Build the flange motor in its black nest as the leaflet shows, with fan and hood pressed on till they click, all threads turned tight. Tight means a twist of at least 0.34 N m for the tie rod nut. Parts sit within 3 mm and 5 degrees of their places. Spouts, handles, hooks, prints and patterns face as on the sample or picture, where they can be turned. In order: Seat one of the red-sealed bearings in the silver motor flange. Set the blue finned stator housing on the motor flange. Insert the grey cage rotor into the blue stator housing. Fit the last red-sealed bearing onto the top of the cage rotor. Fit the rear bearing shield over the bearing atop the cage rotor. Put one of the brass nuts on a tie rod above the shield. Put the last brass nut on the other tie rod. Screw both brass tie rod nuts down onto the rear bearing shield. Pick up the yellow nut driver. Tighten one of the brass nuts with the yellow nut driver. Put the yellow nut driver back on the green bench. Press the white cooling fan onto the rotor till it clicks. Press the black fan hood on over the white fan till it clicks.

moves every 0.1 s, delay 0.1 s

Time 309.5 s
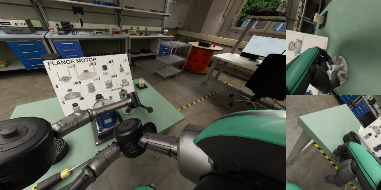C540 R428615245506600506434499575048t515515624i521578625m504578625r487579621l473581609e494577290 L484620359461592508480500402008t518469606i518435607m507457571r491460563l479461556e446550268 E467532

Lm500500497
Lt500498499m500500497r499499498l500499498
L500496500
L500488500e495501499
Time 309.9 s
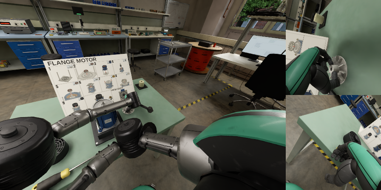C540 R428615245506600506434499575048t515515624i521578625m504578625r487579621l473581609e494577290 L484620359461592508480500402008t518469606i517435608m507457567r490459561l479460554e446550268 E467532

L499479498500502500500e487501498
L497471494500504500500e478500497
L494461491500507500500e470498495
L491452489500511500500t500497499i501503498m500499500r500499499e465491494
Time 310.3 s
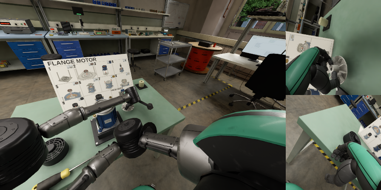C540 R428615245506600506434499575048t515515624i521578625m504578625r487579621l473581609e494577290 L483607357461592511475501403008t518469606i517435608m507457567r490459560l479459554e437550266 E467532

L490447488500513500500i501504498m500499499r500499498l500500499e464480493
L491445487499513500500t500496499i501505498m500499498r500499497l500499498e468472493
L491445486499513500500t500495498m500500497e472472492
L491445486499513500500i501505498m500500497r500499498l500499498e474474490
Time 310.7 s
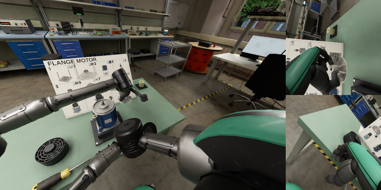C540 R428615245506600506434499575048t515515624i521578625m504578625r487579621l473581609e494577290 L478585352464591518457501410008t518468606i518435608m507456565r490458558l478459553e423540263 E467532

L489450484499513500500t500494498i501506497r500499498e475479488
L485458479499513500500m500499499e472485484
L479471471499513500500e465491477
L472486462499514500500e458504470
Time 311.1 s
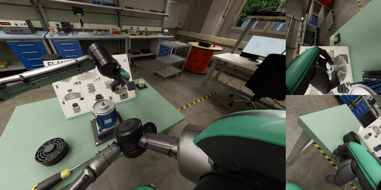C540 R428615245506600506434499575048t515515624i521578625m504578625r487579621l473581609e494577290 L472568344467591524441500419008t518468606i518435608m507455563r490457556l478458551e410534256 E467532

L469497459499513500500e458512465
L471502461499511500500
L479505471499508500500
L489511484498505500500
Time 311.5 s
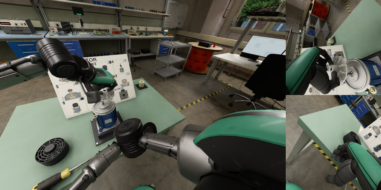C540 R428615245506600506434499575048t515515624i521578625m504578625r487579621l473581609e495577290 L460567329472591530429500430008t518468606i518435608m507455563r490457556l478458551e395538243 E467532

L497510494
Lt500497499i501504498
Lt499499500i500503499m500500501
Lm500501502r500501502l501501501
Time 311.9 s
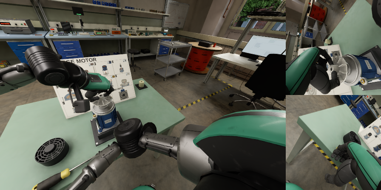C540 R428615245506600506434499575048t515515624i521578625m504578625r487579621l473581609e494577290 L459570327472592529427499431008t518468606i518435608m507455563r490457556l478458551e394540241 E467532

Lm500501503l501501502
L500501500501500499500t500498499r500501502
L499503501502500498500
L499504501502500497500
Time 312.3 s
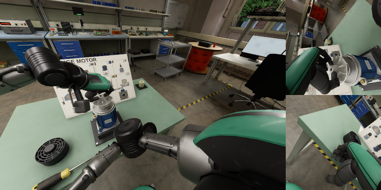C540 R428615245506600506434499575048t515515624i521578625m504578625r487579621l473581609e494577290 L459570327473592530427501431008t517469606i517435608m507456566r490458558l479459553e393541240 E467532

L500505500502500497500
L500506500502500498500
L500507500
L500507500
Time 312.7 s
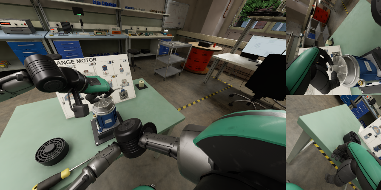C540 R428615245506600506434499575048t515515624i521578625m504578625r487579621l473581609e494577290 L459572327476592532427505432008t517469606i517435608m507456566r490458559l479459553e393543239 E467532

L500509500
L500510500
L500510500
L500509500
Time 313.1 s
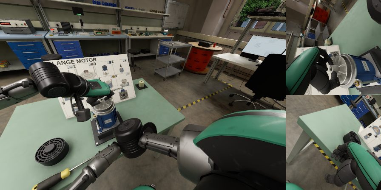C540 R428615245506600506434499575048t515515624i521578625m504578625r487579621l473581609e494577290 L459577327476592532427505432008t517469606i517435608m507456566r490458559l479459553e393545238 E467532

L500509500
L500510500t501497500i501503498
Li501504498
Li501505498m500500499r500499499l500500499
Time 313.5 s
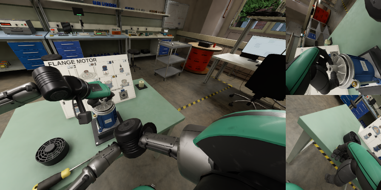C539 R428615245506600506434499575048t515515624i521578625m504578625r487579621l473581609e494577290 L459578328476591533427506432008t516468605i518435607m507456566r490458559l479459553e393546239 E467532

L499508500t502496500m500499498r500499498l500499499
Lt502495500i501506498l500499498
L499505500m500499498
L500501500500500500500i501507498r500499499
L500499500
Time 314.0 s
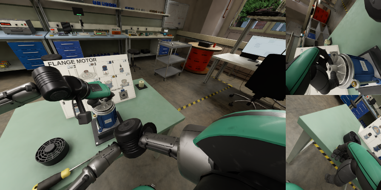C540 R428615245506600506434499575048t515515624i521578625m504578625r487579621l473581609e494577290 L459578328476592532427505432008t516468605i518435607m507455564r490457557l478458551e392546238 E467532

L500499500
L500499500
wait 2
Lt501497499i501503498
Lt499500500i500501500
Lt500501500i500499500
Lt500502500i500498500
Lt500503500i500497500
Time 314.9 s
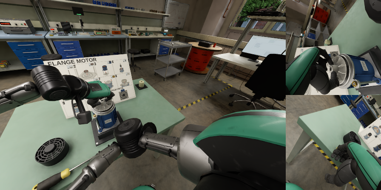C540 R428615245506600506434499575048t515515624i521578625m504578625r487579621l473581609e494577290 L460577327476591533427506432009t516469606i518435608m507455563r490457556l478458551e393546238 E467532

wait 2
Lt499503501
Li499498500
Lt499504501
hold
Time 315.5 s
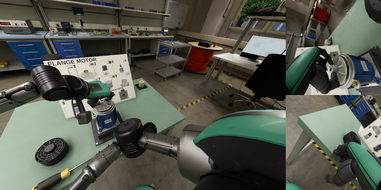C540 R428615245506600506434499575048t515515624i521578625m504578625r487579621l473581609e494577290 L460577327476591533427506432012t516470605i517432608m507455563r490457556l478458551e393546238 E467532

hold
hold
L499492500t500503501
L499484499t499507501i499496500m500500501r500501501l500500501
L496477496501501500500t500512501i499492500m500501505r500502503l501502503
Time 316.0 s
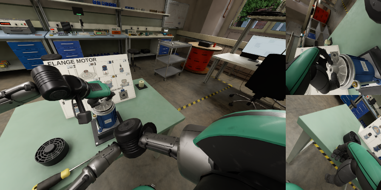C540 R428615245506600506434499575048t515515624i521578625m504578625r487579621l473581609e494577290 L459575327476591533427506431015t516473606i517431608m507455563r490457556l478458551e393544238 E467532

L491477491500503501500t499509501m500500506r500504504l501502505e492487491
L477485482499506501500t501505500m500500506r500502506l500501503e484491476
L464496473499509501500m500501505r500500504l500501502e478500460
L459506468499511500500m500501504r500500504l500500502e478506452
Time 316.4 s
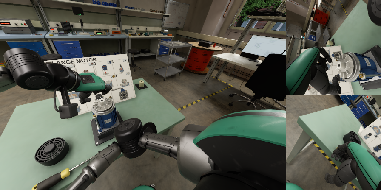C540 R428615245506600506434499575048t515515624i521578625m504578625r487579621l473581609e494576290 L452568322477591534423505436029t515483607i516423608m507455570r490460562l478460555e386541228 E467532

L460513467499511501500m500501504e481508450
L462522469499511501500r500500502l500500502e486510452
L464528472499511501500r500500502l500500502e491510454
R500499500 L465533474499511501500
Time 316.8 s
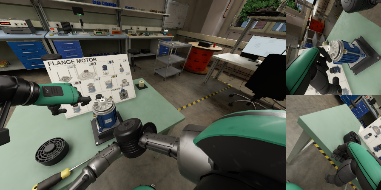C540 R428615245506600506434499575048t515515624i521578625m504578625r487579621l473581609e494576290 L436574309482591537414503449028t516483607i516423608m507456574r490460565l478460557e380545208 E467532

L467535474499511501500
L469539475499511501500l501500501
L470539477499510502500
L472539479499510502500
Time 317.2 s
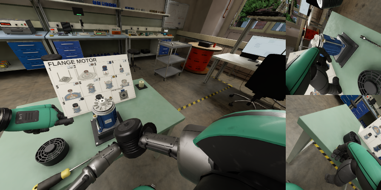C540 R428615245506600506434499575048t515515624i521578625m504578625r487579621l473581609e494577290 L423590299487591539407502464028t516483607i516423608m507456574r490460566l479460559e380549194 E467532

L476536481499510501500
L482527486499507501500
L488517491499504501500
L495508496
